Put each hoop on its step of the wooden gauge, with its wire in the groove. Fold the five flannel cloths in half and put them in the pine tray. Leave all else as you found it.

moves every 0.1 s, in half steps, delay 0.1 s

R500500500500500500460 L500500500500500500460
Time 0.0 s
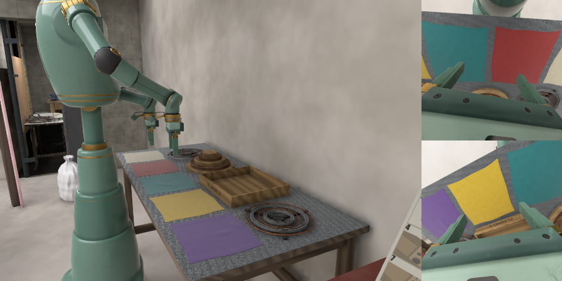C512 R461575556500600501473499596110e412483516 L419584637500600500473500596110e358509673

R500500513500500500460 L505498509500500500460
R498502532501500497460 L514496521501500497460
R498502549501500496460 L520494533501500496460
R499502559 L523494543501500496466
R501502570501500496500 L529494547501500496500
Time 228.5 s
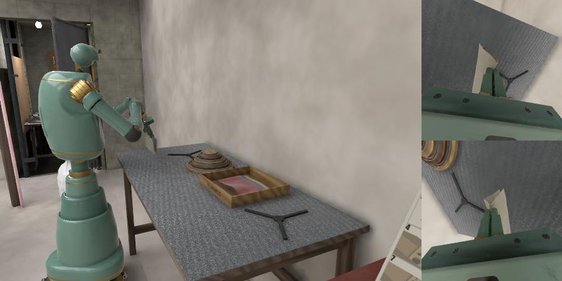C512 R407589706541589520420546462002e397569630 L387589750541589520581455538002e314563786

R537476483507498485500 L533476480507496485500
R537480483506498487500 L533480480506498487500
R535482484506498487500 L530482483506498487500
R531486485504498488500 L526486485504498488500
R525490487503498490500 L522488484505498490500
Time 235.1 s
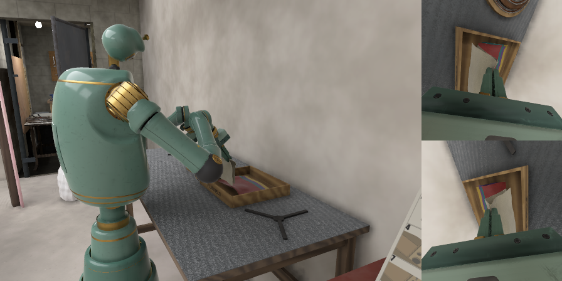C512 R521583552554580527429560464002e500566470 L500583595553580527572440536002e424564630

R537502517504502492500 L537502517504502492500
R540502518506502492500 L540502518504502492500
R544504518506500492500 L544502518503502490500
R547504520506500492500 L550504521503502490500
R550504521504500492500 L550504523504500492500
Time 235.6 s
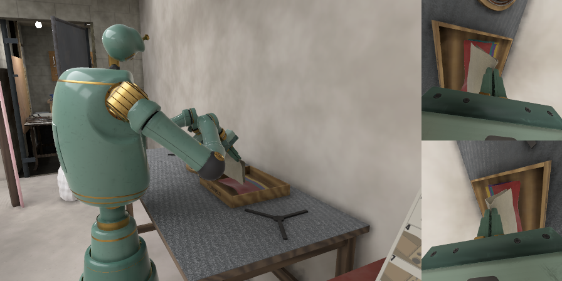C512 R531584556559576528432565467002e501565471 L510584599559576528568435533002e425562631

R553504524502500495500 L553504524502500495500
R553504526503500497500 L555504525502500495500
R553504526503500497500 L556504527
R555506523502500495500 L555504525501500496500
R553506524 L552506527501502496500
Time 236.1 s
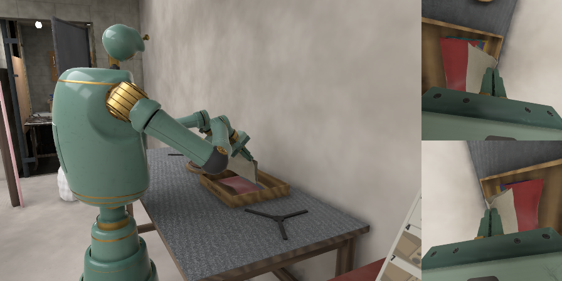C512 R545586563562573529434569469002e504561475 L524585606561573530566432532002e430559629

R548506522503500497500 L546508524502502495500
R543508521503500497500 L543508521
R537510517 L538510519501500497500
R531516515501500497500 L533516516
R525524512 L525526512
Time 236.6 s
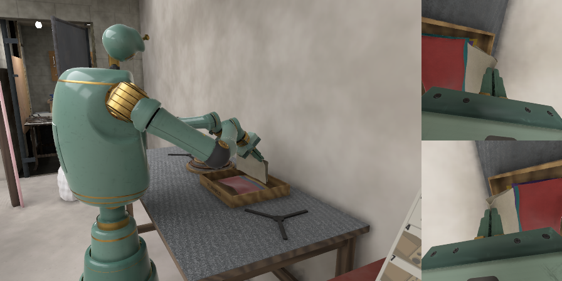C512 R557588568564571530436570469002e505558481 L536588611563571531564430531002e436556627

R520528510 L520528510
R515526506 L515526507
R503520501 L503520503
R492516496 L490516497
R485516493 L485514494
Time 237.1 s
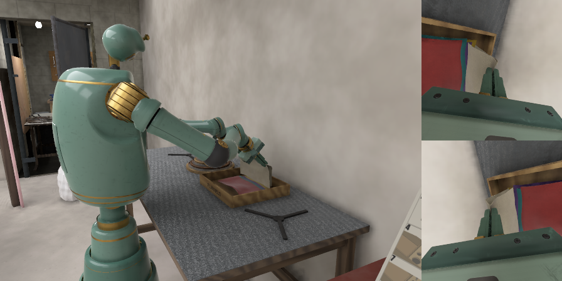C512 R561595570564571531436571470002e505558484 L540595613563571530564430531002e438556624

R482518491 L483518493
R482518491 L482518491
R482520491 L480520490
R480522490 L480522490
R479522488 L480524490
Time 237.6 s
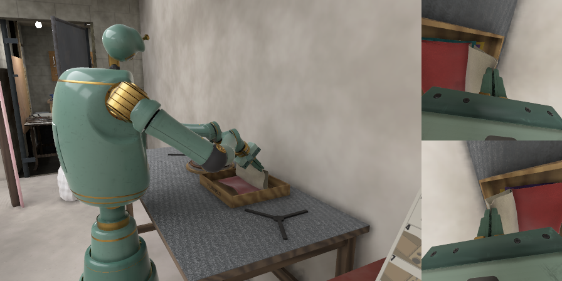C512 R556600568564571531436571470002e503561481 L535600611563571530564430530002e435560625

R477524489 L477526489
R477524489 L477524489e485510505
R475526490 L475524490
R475526488 L475524490
R475524488 L475526488
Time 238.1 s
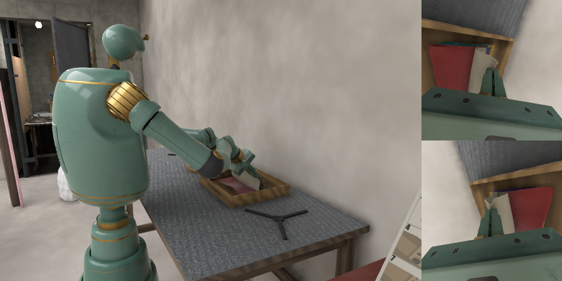C512 R550606565564570531436571470002e500566478 L529606608563571530564430531002e430563625

R475524488 L475526488
R475524488e493508486 L475524488
R475522488 L475522488
R475520488 L475520488
R475520488 L475520488
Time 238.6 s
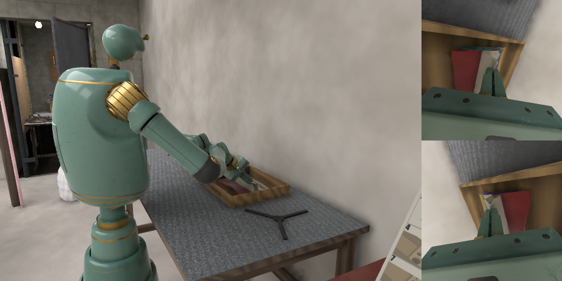C512 R543613561564571531436571470002e497569473 L522613605563571530564430531002e425568625

R477520489 L475518490
R477518489 L476518491
R478516491 L478516491
R480514492 L482512491
R482512491 L482512491
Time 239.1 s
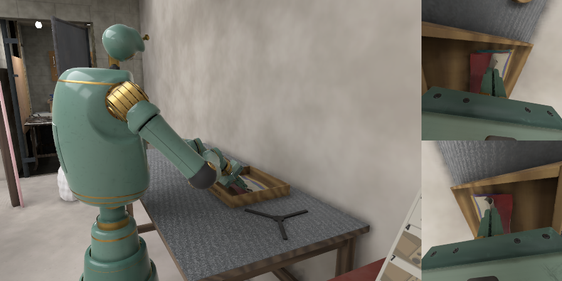C512 R537618559564571531436571470002e494572470 L516618602563571530564430531002e420571625

R487510492 L485510493
R492506494 L492506496
L497502499
hold
hold
R497498499 L497500499
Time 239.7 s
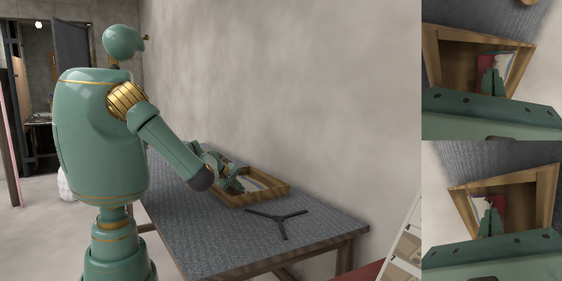C512 R535619558564571531436571470002e493573469 L514619601563571530564430531002e419572625

R493498498500498500500 L492500496502498499500
R490500497 L490500497
R492500496500500500514 L492500496499500498514
R495498498 L495498498499500498500
hold
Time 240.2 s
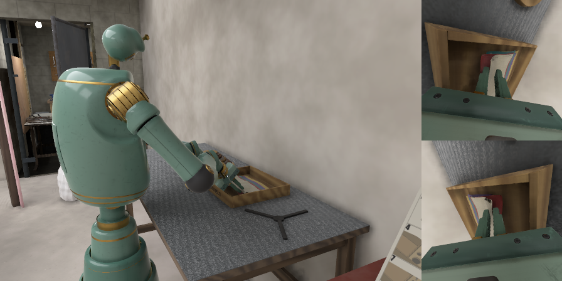C512 R533619557564571531436571469016e492574468 L512619600564571531563429531016e418573625

hold
R497500499 L499500498
R488492496 L490492495
R478482491 L477484489
R469474485 L469476485
R467470484 L467470484e486500509
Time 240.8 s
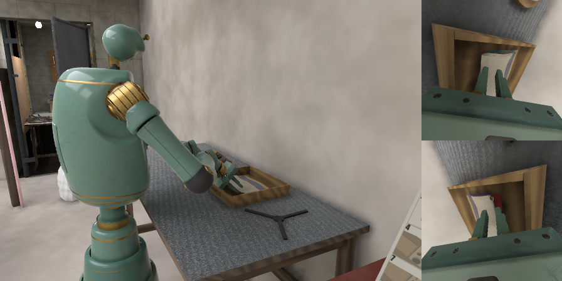C512 R531617556564571531436571469016e491574467 L510617599564570531563429531016e416573625

R469466485 L469464485
R472464486 L470464487
R475466488 L474468486
R477468489498500501509e500498494 L479468488501500502509
R477462489499500503500 L479462488
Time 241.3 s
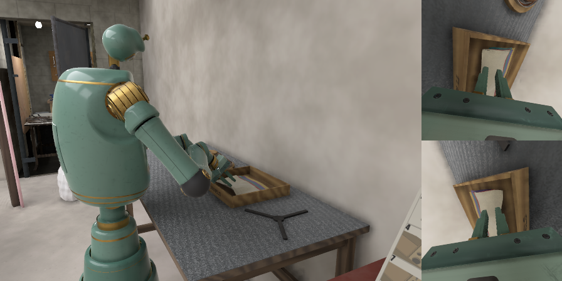C512 R523608552564571531436571469016e489575463 L502609595564570531563429531016e412574627

R475452488498500505521 L474454486498500505520
R465442485496500508500 L464440483496500508500
R460430482494500508525 L459430480497500510525
R457426481495502510500 L457428479495500510500
R455430480494502513510 L456432477494498513510
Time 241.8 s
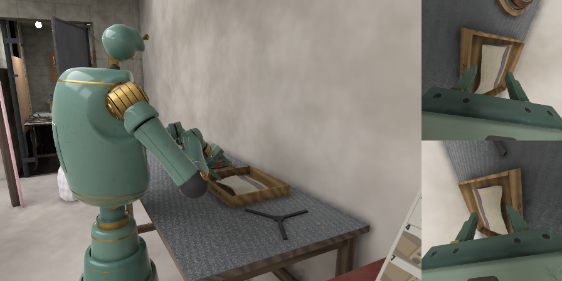C512 R513593548559575529433566467070e486578465 L492593591560575529567434532070e411576623

R458438483494500513500e459532554 L459438478494498513500
R468450486493500509500e448534563 L467450484496500512500e515534427
R482472491 L482472491
hold
hold
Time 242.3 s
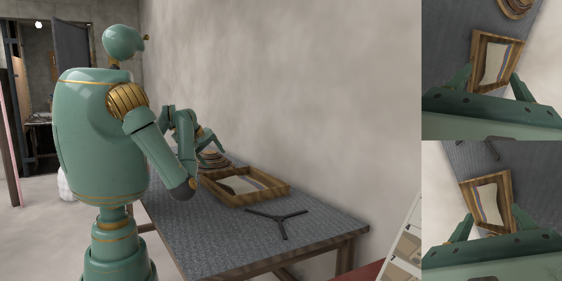C512 R505580544553581526428559464080e477584475 L484580587553581525573441535080e414583611

R501500502
hold
hold
hold
R499500498501500502500
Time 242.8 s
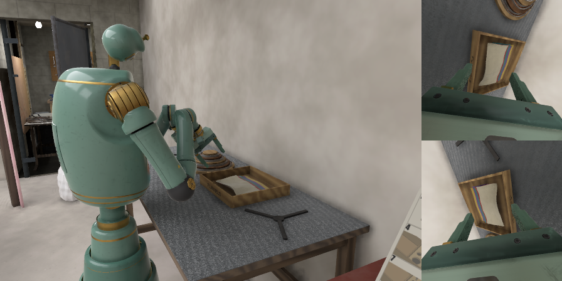C512 R505580544553581525428559464080e477584476 L484581587553581526573441535080e414583610

hold
hold
hold
hold
hold
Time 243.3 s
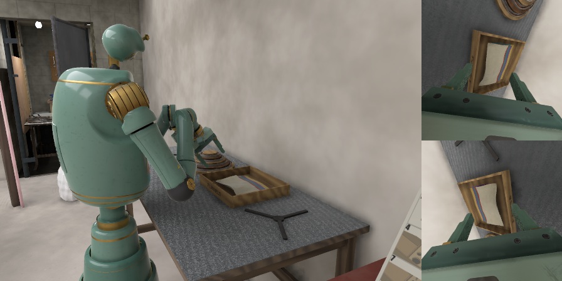C512 R505580544553581526427558464080e476585476 L484581587553581526573441535080e414583610

hold
hold
hold
hold
hold
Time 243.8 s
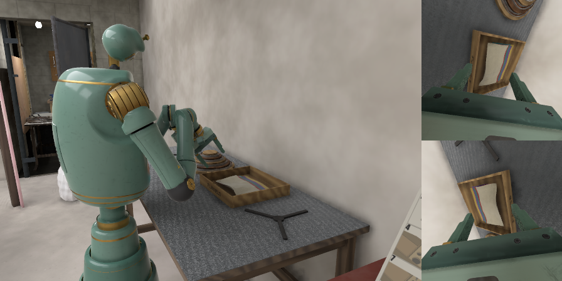C512 R505580544553581526427558464080e476585476 L484581587553581526573441535080e414583610

done
